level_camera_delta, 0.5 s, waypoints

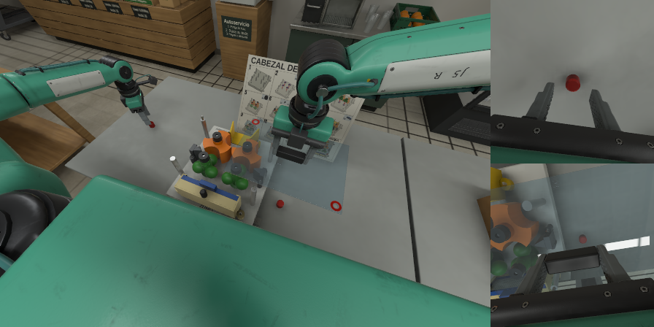R 117 352 255, 0 100 0, 92 0 -38, 70. L -428 516 570, 0 100 0, 36 0 -93, 52. Base. Camera 1388, 0 84 54, 100 0 0

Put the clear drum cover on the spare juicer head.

R362504546500500501490 L500500500 B500500500
